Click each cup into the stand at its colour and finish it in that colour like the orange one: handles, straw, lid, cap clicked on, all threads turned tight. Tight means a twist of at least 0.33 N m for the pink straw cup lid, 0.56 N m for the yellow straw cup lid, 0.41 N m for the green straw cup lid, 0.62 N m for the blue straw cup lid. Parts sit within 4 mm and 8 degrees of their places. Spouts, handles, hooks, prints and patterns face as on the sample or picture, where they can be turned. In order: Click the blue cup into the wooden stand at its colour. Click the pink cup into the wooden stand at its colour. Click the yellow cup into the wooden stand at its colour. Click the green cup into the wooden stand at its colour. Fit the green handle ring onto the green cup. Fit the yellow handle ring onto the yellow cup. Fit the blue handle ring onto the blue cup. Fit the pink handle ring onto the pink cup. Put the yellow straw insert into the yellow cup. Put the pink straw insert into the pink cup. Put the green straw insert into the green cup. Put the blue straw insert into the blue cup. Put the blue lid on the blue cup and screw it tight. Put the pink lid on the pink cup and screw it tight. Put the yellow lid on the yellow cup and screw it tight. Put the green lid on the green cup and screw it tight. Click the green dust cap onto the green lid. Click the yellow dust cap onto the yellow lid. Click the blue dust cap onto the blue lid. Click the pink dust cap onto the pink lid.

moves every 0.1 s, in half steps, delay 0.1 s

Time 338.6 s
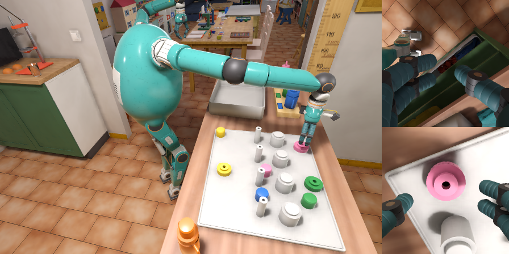C537 R605645414500600500455500411069t500457645i512543646m488543646e532575427 L475592641500600500585500552019t500519645i512483647m488483647e408555666

R500520500
R500508500
hold
hold
R500510502
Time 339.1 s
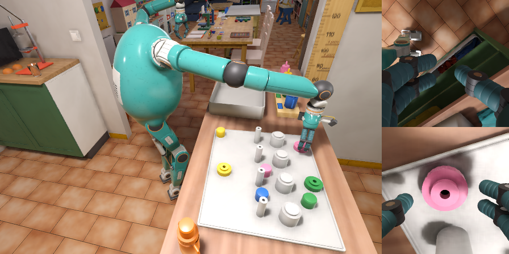C537 R605649414500600500456500410069t500457645i512543646m488543646e533576428 L475592641500600500585500552019t500519645i512483647m488483647e408555666

R501520504
R501526504
R500526502
R500520500
R500512500
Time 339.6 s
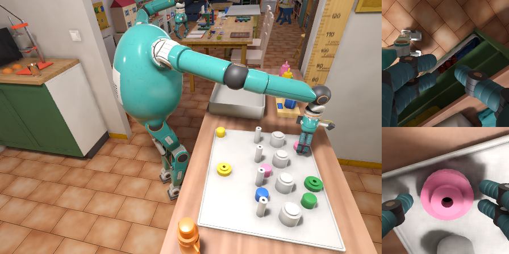C537 R605655414500600500456500410069t500457645i512543646m488543646e533579429 L475592641500600500585500552019t500519645i512483647m488483647e408555666

hold
hold
hold
R500502500t500509500i500491500m500491500
Rt500512500i500488500m500488500
R500502500t500512500i500488500m500488500
